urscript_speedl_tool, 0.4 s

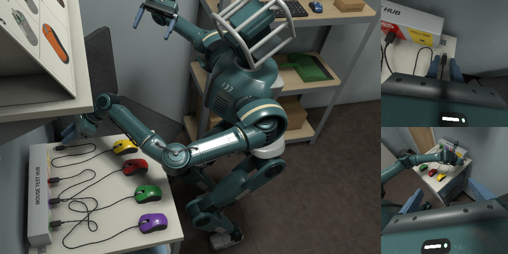R -65 712 1149, -32 57 -76, -93 -6 35, 110. L -334 988 863, -71 68 -21, -29 -1 96, 25. Base. Camera 1051, 8 72 69, 99 -10 0

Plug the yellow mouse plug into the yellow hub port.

speedl(in_tool([0.000, 0.000, 0.000, 0.00, 0.00, 0.00]), a=5) # right
rq_move(0) # right
speedl(in_tool([-0.009, 0.005, 0.039, 0.00, 0.00, 0.00]), a=5) # left
rq_move(198) # left
set_base([0.000, 0.000, 0.000])
